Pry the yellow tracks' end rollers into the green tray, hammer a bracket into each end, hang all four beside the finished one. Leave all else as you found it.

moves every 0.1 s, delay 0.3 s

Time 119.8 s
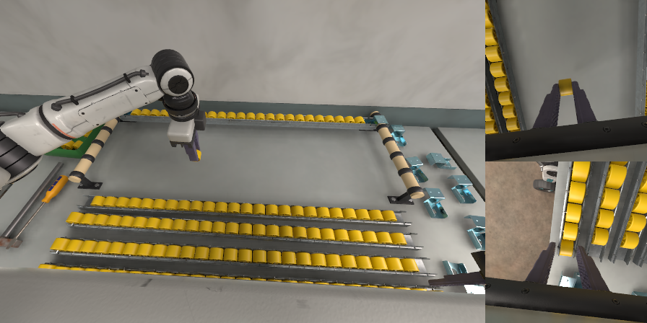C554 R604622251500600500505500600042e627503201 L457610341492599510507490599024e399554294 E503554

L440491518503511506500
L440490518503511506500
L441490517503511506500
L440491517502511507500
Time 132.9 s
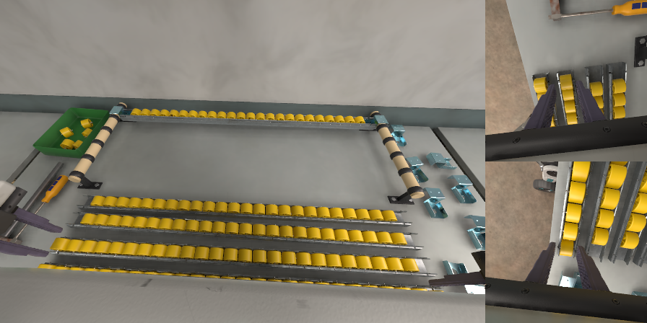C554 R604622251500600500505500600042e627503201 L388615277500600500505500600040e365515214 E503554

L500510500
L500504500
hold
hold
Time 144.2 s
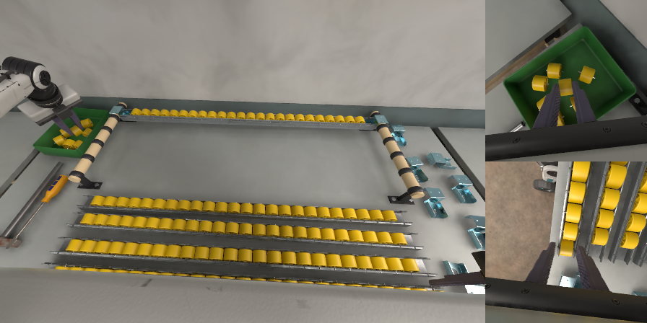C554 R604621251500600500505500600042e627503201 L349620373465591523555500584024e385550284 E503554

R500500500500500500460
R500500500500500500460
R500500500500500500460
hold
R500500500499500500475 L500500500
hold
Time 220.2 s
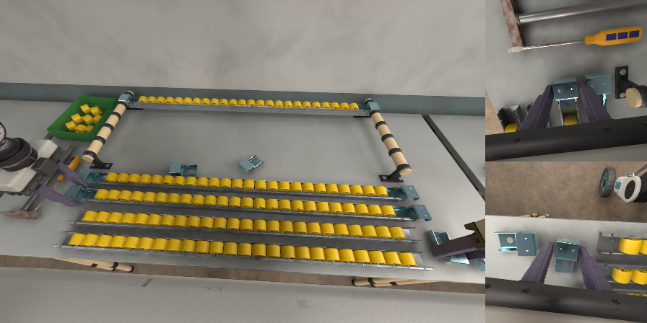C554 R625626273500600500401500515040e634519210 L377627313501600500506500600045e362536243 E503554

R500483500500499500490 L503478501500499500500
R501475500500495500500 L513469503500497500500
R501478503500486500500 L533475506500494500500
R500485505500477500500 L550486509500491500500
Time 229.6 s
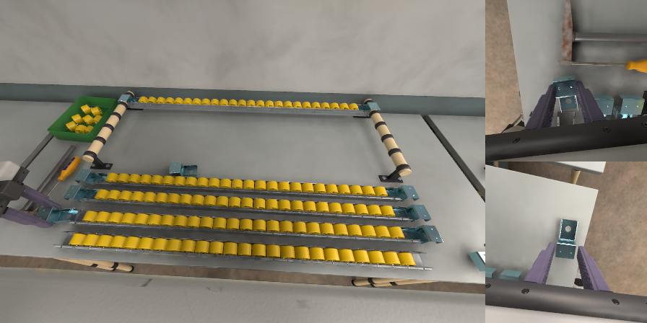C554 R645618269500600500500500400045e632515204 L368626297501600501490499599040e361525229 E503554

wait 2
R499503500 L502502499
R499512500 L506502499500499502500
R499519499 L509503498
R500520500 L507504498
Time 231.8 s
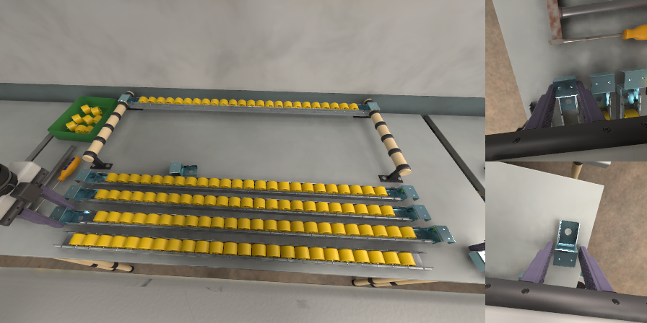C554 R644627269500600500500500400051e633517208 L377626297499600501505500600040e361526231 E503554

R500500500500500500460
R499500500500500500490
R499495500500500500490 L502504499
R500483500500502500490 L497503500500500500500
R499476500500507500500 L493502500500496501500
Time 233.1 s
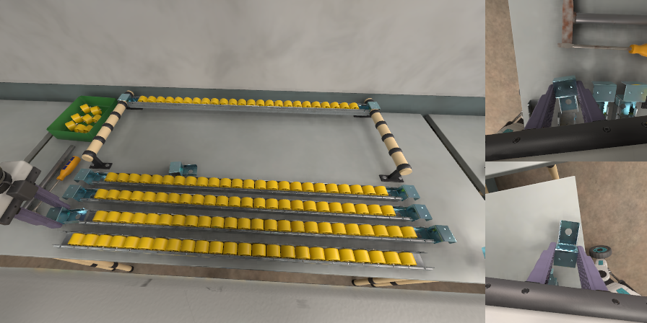C554 R642618269500600500454500411040e632514204 L375625296499600500489499599040e361525230 E503554

R494499501500529500500
R494499500500529500500
R494499499500529500500
R494498500500529501500
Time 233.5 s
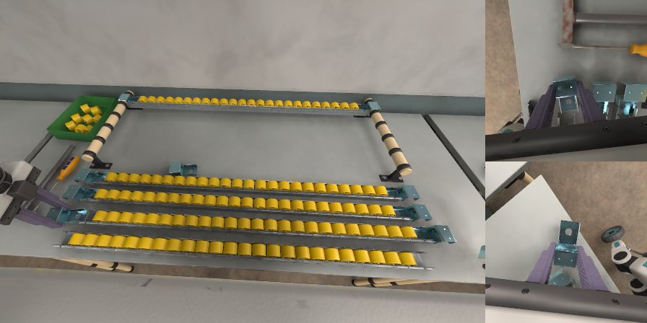C554 R639618269500600500421500439040e631513204 L375626296499600500489499599040e361525230 E503554

R494498500500528501500e500502498
R494499500500528500500
R494499500500529500500
R494499500500529500500
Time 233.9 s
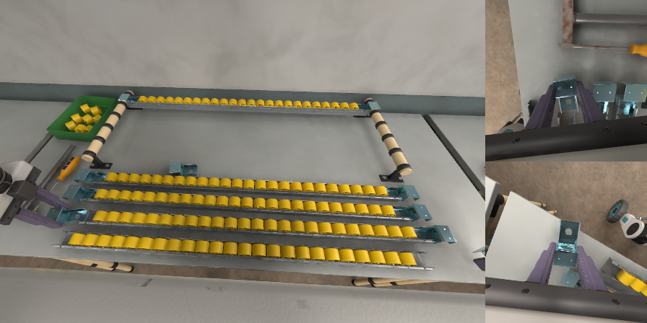C554 R637617269500600500402500478040e631512203 L375626296499600500489499599040e361525230 E503554

R494499500500529500500
R494499500500529500500
R494498500500528500500
R494498500500528500500
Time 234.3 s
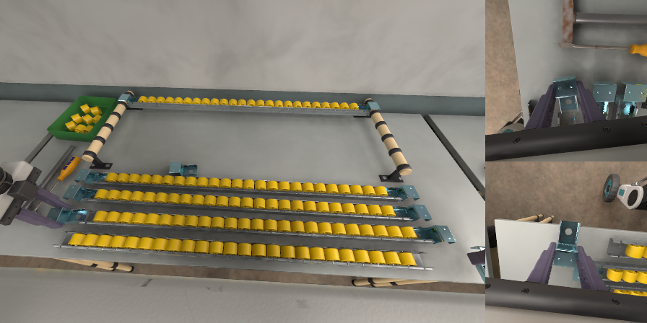C554 R634617269500600500402500521040e631512203 L375626296499600500489500599040e361525230 E503554

R495499500500529500500
R495499500500529501500
R494499500500529501500e500502498
R494499500500529500500
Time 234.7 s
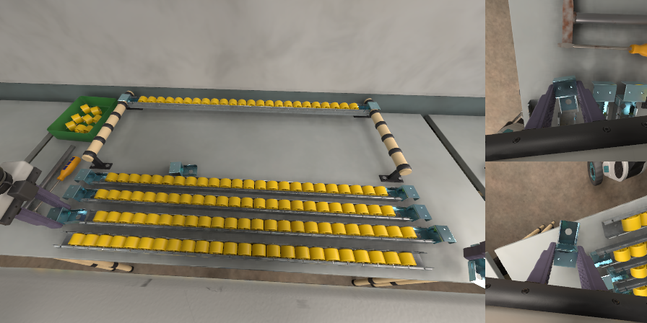C554 R631617269500600500420500560040e631511204 L375626296499600500489500599040e361525230 E503554

R494499500500528500500
R494498500500528500500
R494498500500529500500
R494499500500529500500
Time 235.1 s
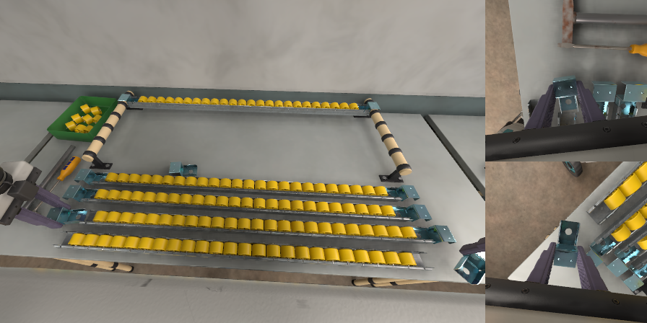C554 R629616269500600500453500588040e631511203 L375626296499600500489500599040e361525230 E503554

R494499500500529500500
R494502500500526500500
R496510500500520500500
R498518500501512501500
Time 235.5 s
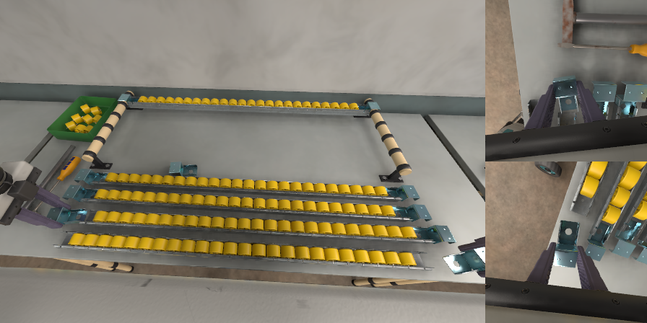C554 R627616268500600500494500600040e631511203 L375626296499600500489500599040e361525230 E503554

R499522500501505500500
R499521500500502500500
hold
R500502500
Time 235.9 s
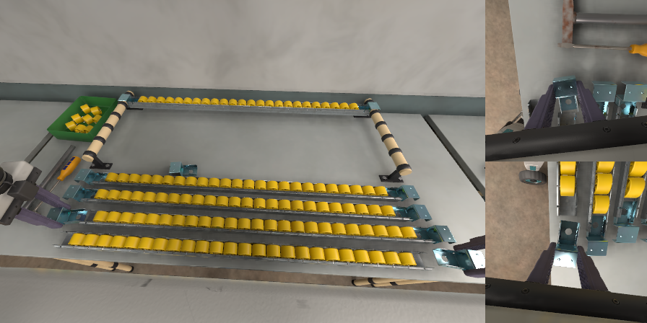C554 R625621268500600501520499598040e632513206 L375626296499600500489500599040e361525230 E503554

hold
R500500500
R500500500 L502501500
R499500499 L506501499
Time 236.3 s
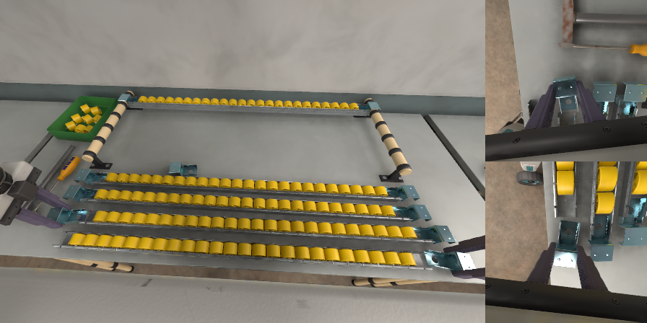C554 R625625268500600501521499598040e633514208 L375626296499600500489500599040e361525230 E503554

R498500498 L508501499
R494500498 L506503499
R493501499 L505504497
R495502500 L503504493
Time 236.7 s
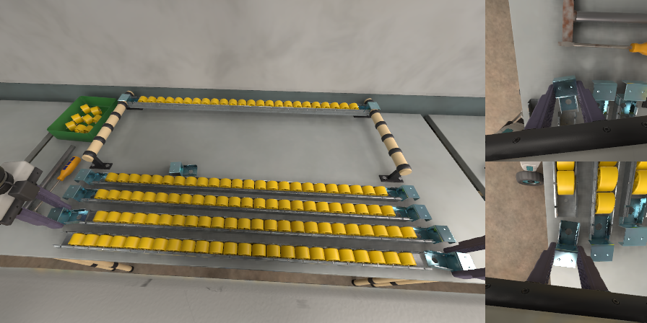C554 R625626268500600501521499598040e632514207 L376626296499600500489499599040e361525230 E503554

R498503498 L504504490
R499502493 L504504493500502499500
R499501491 L505504498500505499500
R498500495500498499500 L506504502499508499500
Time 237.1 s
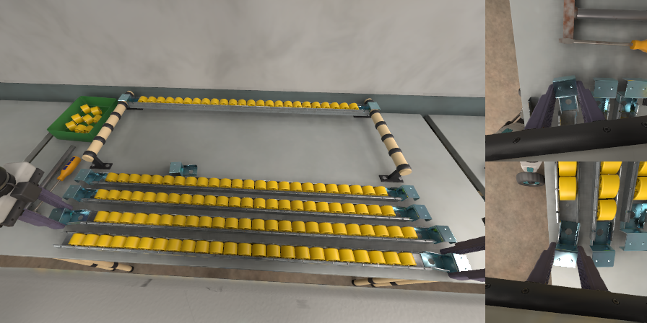C554 R622626268500600501521499598040e633514208 L377626295499600501489499599040e361524229 E503554

R496500500499494500500 L507504504499509499500
R495500505499491500500 L506504504500506499500
R494499507500490500500
R492499508500492500500
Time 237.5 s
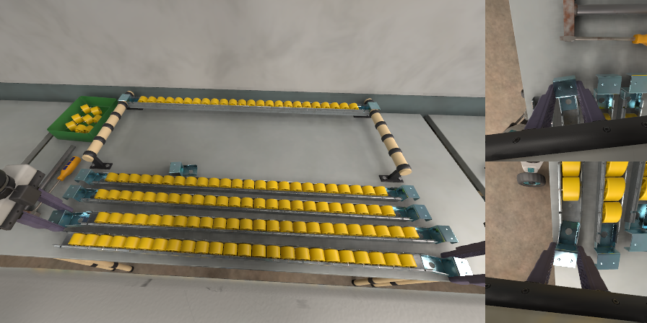C554 R622626266500600501519499598040e632513207 L378626295499600500497500600040e361525230 E503554

R489499507500495500500
R487499506
R489499503
hold
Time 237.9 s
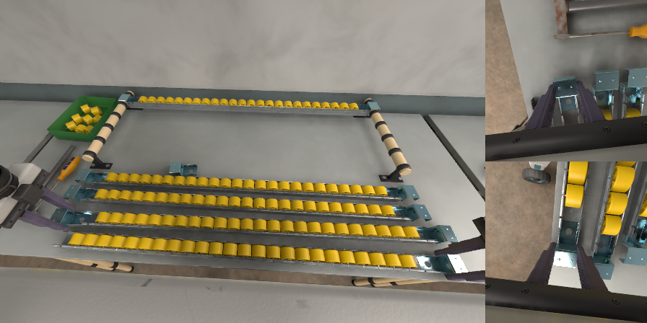C554 R619626268500600500506500600040e633515210 L378626295499600500501500600040e361525230 E503554

R498500501
hold
hold
hold
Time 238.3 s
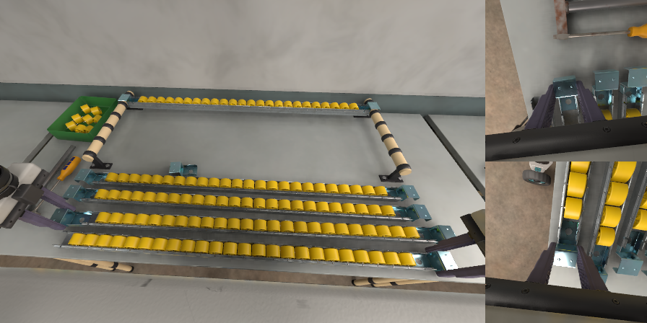C554 R615626269500600500505500600040e634516210 L378626295499600500501500600040e361525230 E503554

hold
hold
R499500501
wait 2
R500500501 L498503501500501500500
L494502501500504500500
L494502503499511500500
L498501505499517500500
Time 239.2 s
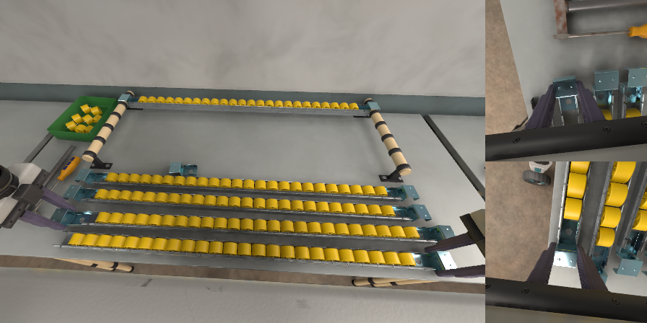C554 R615626269500600500505500600040e634516210 L378626295499600500501500600040e361525230 E503554

L500501504499512500500
hold
L500501500500501500500
hold
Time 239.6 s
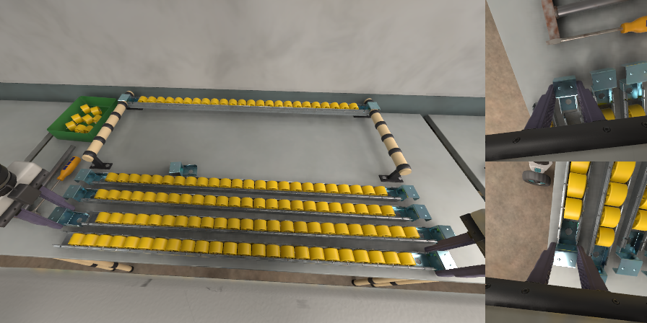C554 R615626269500600500505500600040e634516210 L377626296499600500518501598040e361526231 E503554

L501501500
L504502500
L508503500
L507504499
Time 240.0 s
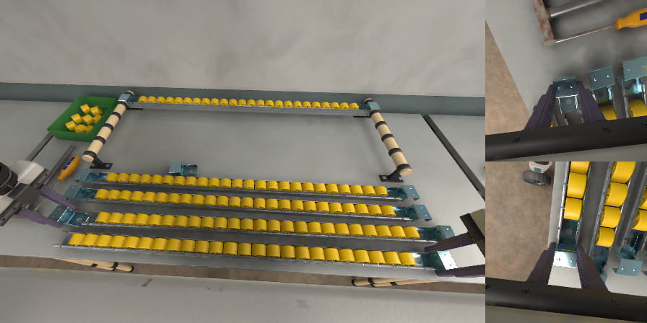C554 R615626269500600500505500600040e634516210 L377626297499600500520501598040e361526231 E503554

L504506500
L504506504
L504506508
L505506508499499499500
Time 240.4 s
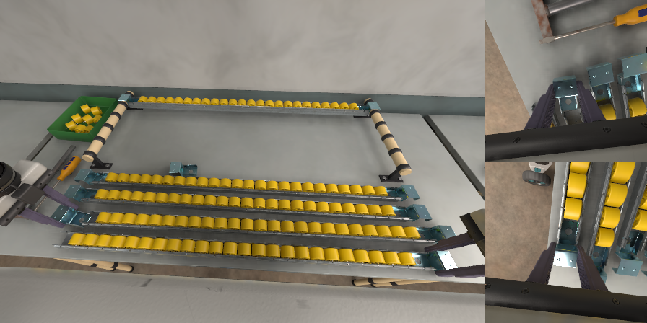C554 R615626269500600500505500600040e634516210 L378626297498600500519500598040e361526231 E503554

L505506502500496499500
L506506497500493499500
L507505494500491499500
L507505494499494499500
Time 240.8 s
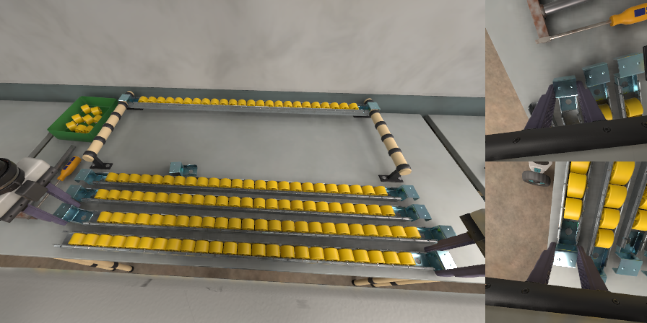C554 R615626269499600500506500600040e634516211 L379626299499600499518501598040e361528233 E503554

hold
hold
L498504499500500500500
L492503499500499500500
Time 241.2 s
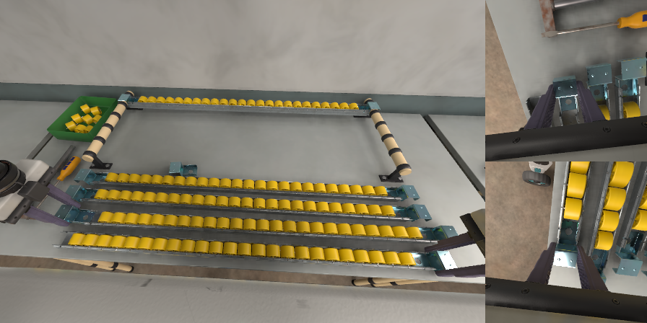C554 R615626269500600500506500600040e634516210 L380626297498600500508500600040e361527232 E503554

L488503498500498500500
L489504497500497499500
L493504497
hold
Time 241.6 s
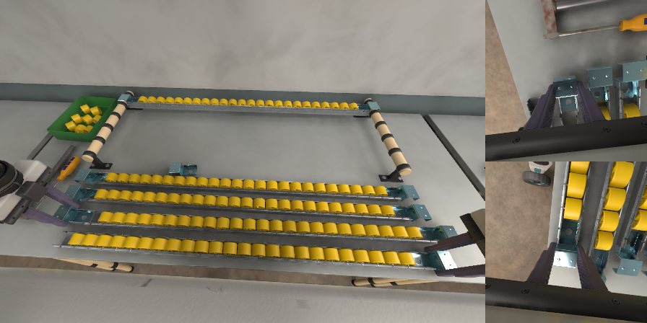C554 R615626269499600500505500600040e634516210 L378626297499600500507500600040e361526232 E503554

L497504498500499501500
hold
hold
L500500500500500500500
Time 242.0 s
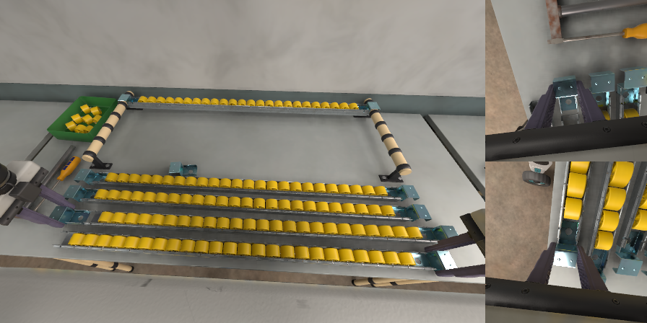C554 R615626269499600500506500600040e633516210 L377626297500600500504500600040e361526231 E503554

hold
L500500501
hold
L499501501500500500511
hold
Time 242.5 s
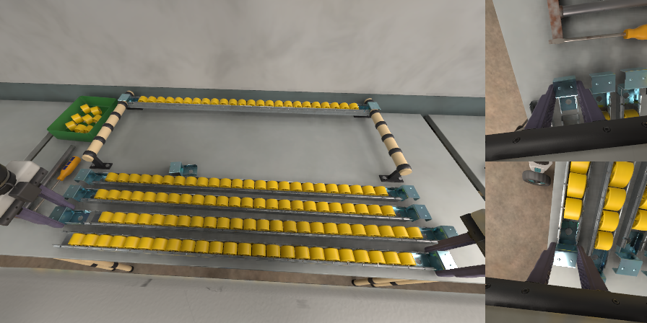C554 R615626269500600500506500600040e634516210 L377626297500600500504500600040e361526231 E503554

L500501500
hold
L500499500
L501486500500500501500
L502471500
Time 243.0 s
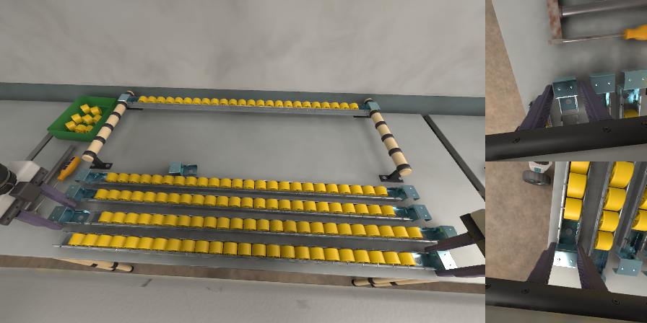C554 R615626269500600500505500600040e634516210 L377626297500600500504500600051e361526231 E503554

L502475499
L501490499
L500499500500500500500
hold
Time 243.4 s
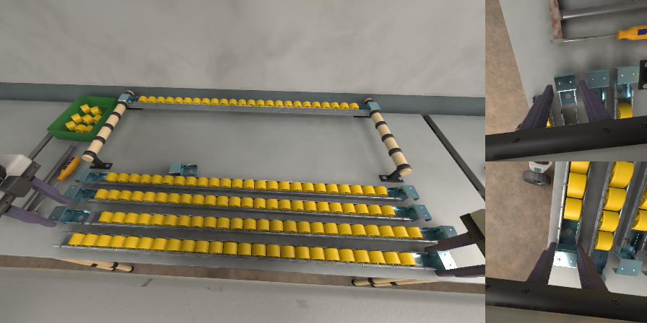C554 R615626269500600500505500600040e634516210 L377617296499600500504500600051e361523228 E503554

L500501500
L499507501
L498516502
L498520501
L499519500
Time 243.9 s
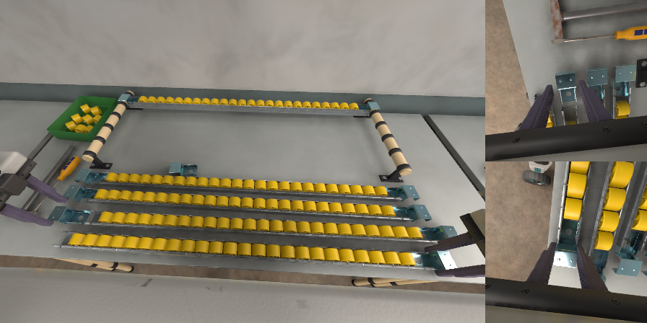C554 R615626269500600500505500600040e634516210 L377618296499600500504500600051e361523228 E503554

L500511501
L500505500
hold
hold
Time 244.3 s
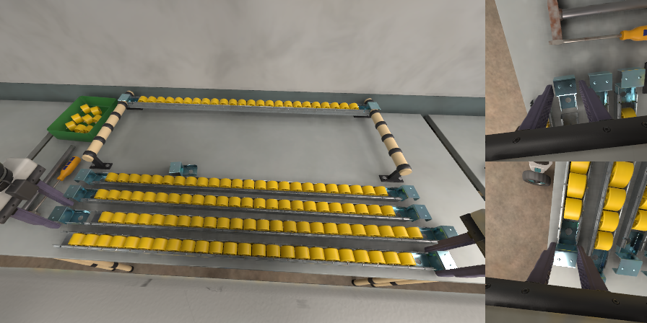C554 R615626269500600500505500600040e634516210 L377625297499600500504500600051e361526231 E503554

L500499500500500500460
L500499500500500500460
L500500500500500500460
hold
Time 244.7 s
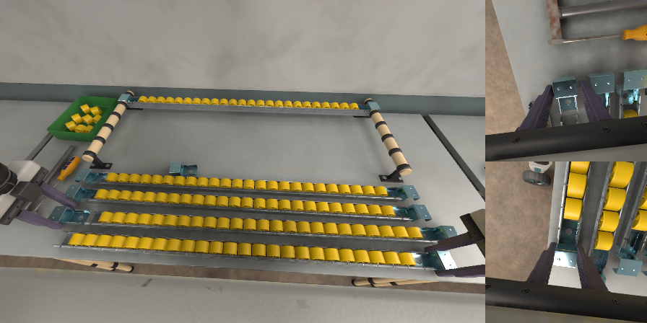C554 R615626269500600500505500600040e634516210 L377626297499600500504500600051e361526231 E503554

L500500500500500500490
L500500500500500500490
L500499500500500500490
L500490500
L500480501500501500500
L504491500500507500500
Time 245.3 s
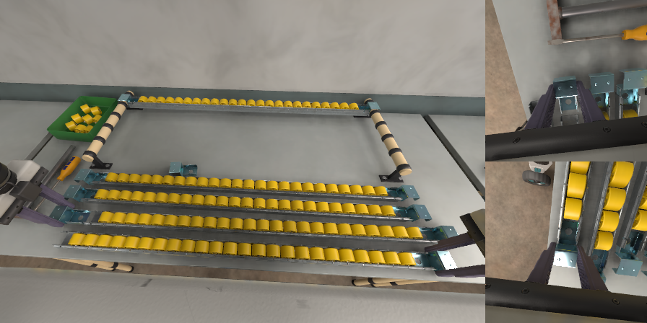C554 R615626269500600500505500600040e634516210 L377626297499600500504500600040e361526231 E503554

L508512500499515500500
L507517500499513500500
L503508501500506500500
hold
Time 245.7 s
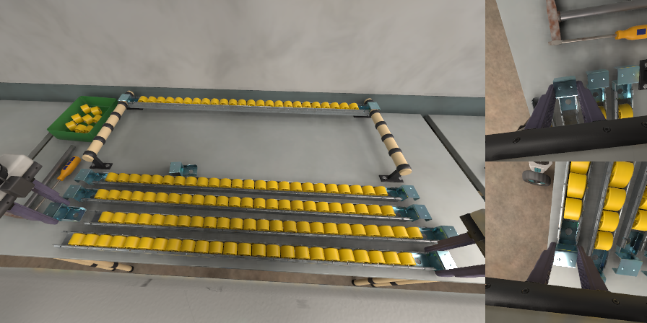C554 R615626269500600500505500600040e634516210 L378622297499600500511500599040e361525231 E503554

hold
L504500499
L508501499
L507502499
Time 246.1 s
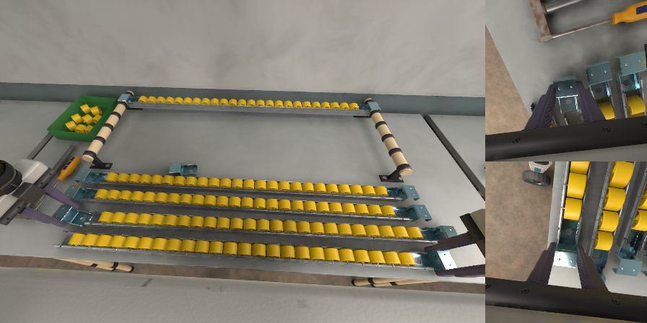C554 R615626269500600500506500600040e634516210 L379625297499600500521500598040e361526232 E503554

L505504501
L502504505
L503504509
L504504507499498499500
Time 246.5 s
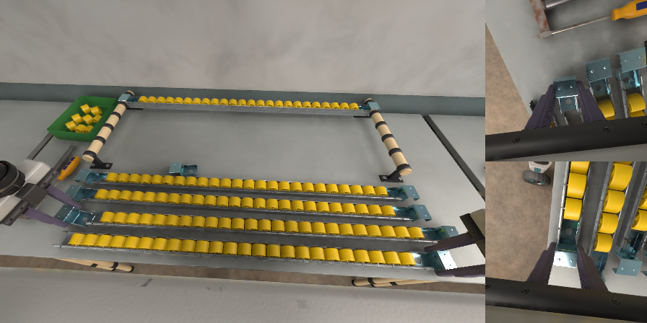C554 R615626269500600500506500600040e634516210 L381626297499600500520500598040e361526232 E503554

L505504502500496499500
L505503496500493500500
L507503493500491500500
L506503494499494499500
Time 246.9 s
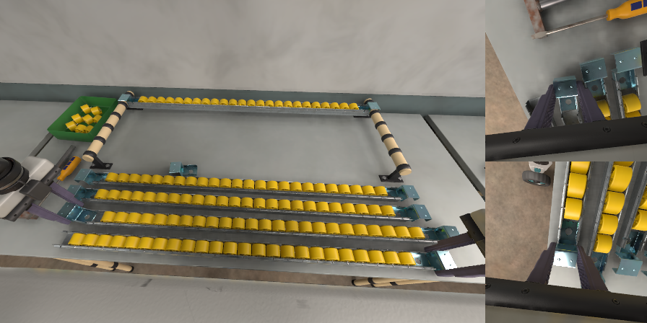C554 R615626269500600500506500600040e634516210 L381626299499600499518501598040e361528234 E503554

L503503497499498499500
L502503498
hold
L501503498
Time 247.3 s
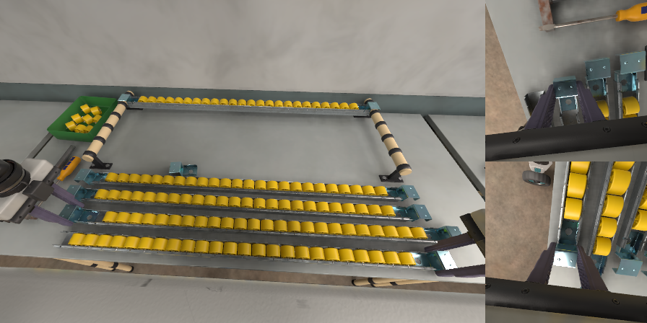C554 R615626269500600500506500600040e634516210 L383626298499600500509500600040e361527233 E503554

L498503498
L495503498499501499500
L496503497499506500500
L499503497499511500500
L501502497499509500500
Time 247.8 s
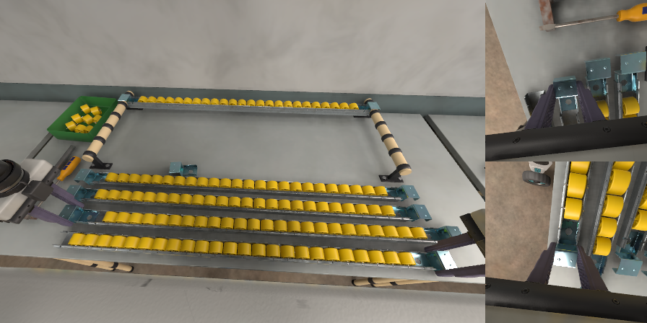C554 R615626269499600500506500600040e634516210 L382626297500600500510500600040e361527233 E503554

hold
hold
hold
hold
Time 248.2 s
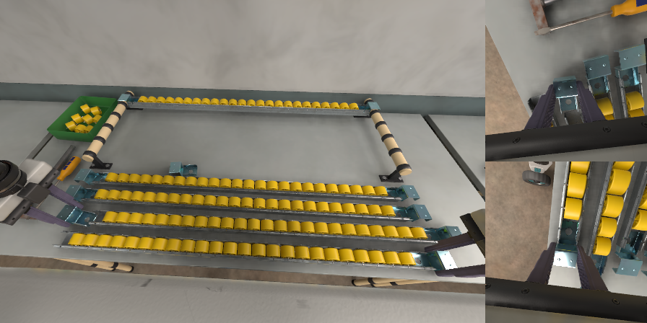C554 R615626269500600500506500600040e634516210 L382626297500600500520500598040e361527232 E503554

L500501499
L504501499
L507502499
L506503499499501500500
L505505500
L504505505
L505505508499500499500
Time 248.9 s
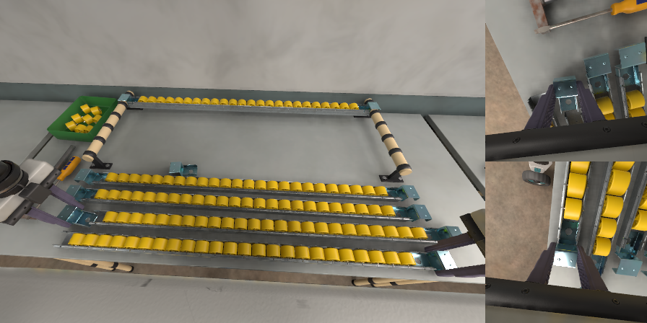C554 R615626269500600500506500600040e634516210 L383626297499600500520501598040e361527233 E503554

L505505507499498499500
L505505502500496499500
L506505497500493499500
L507504493500491499500
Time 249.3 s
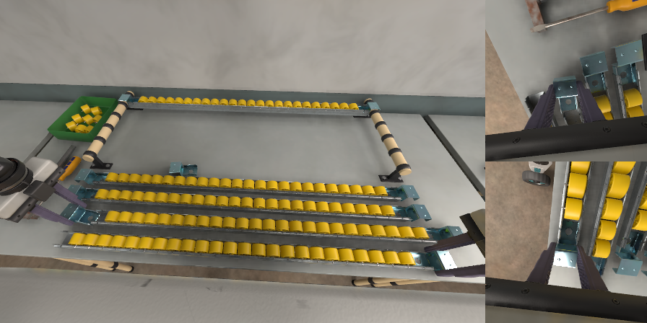C554 R615626269500600500506500600040e634516211 L384626299499600498520502598040e361529235 E503554

L506504493499493499500
hold
hold
R500500501500500500510
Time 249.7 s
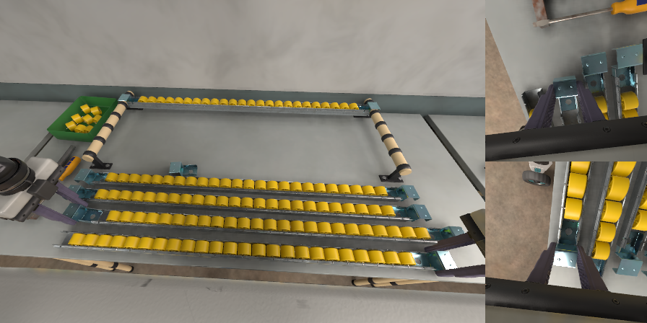C554 R615626269500600500506500600040e634516210 L385626298499600500510500600040e361528234 E503554

R500500500500500500507
hold
hold
R499497500 L502504498
R499483501500499500500 L498501498
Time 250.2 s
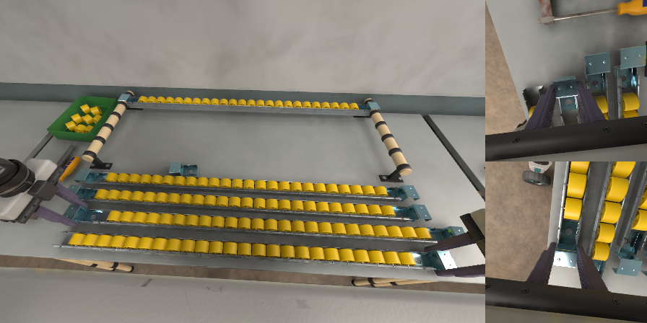C554 R615626269500600500506500600050e634516210 L385626298499600500508500600040e361528234 E503554

R497471504500496500500 L493498498
R489477510500485500500 L486496500
R482491518500475500500 L481496501
R478499522500470500500 L480497501
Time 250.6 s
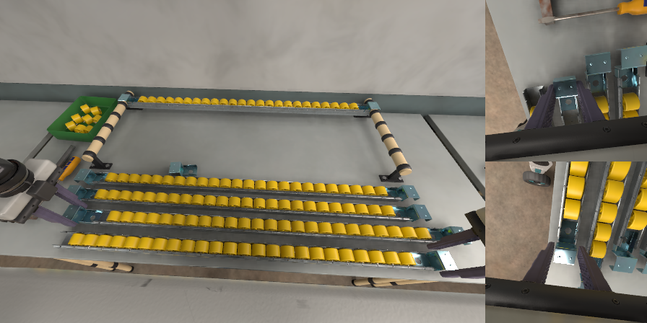C554 R615620270500600500503500600047e633513208 L384625297500600499509501600040e361527233 E503554

R476501522500469500500 L481498501500498501500
R475500521500468500500 L483499500500496500500
R475500520500468500500 L485500498501494500500
R474500518500469500500 L488501497501492500500
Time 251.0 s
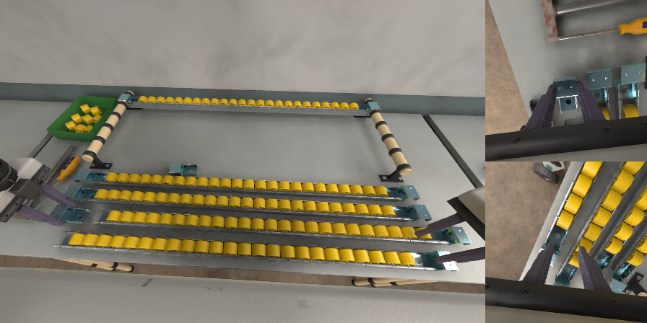C554 R606617278500600500462500593047e635521215 L376624297500600498508502600040e361526232 E503554

R473500516500469500500 L490502497501492500500
R472500515500469500500 L490503498500492500500
R471500514500469500500 L490502498500492500500
R470500513500469500500 L494501498500495500500
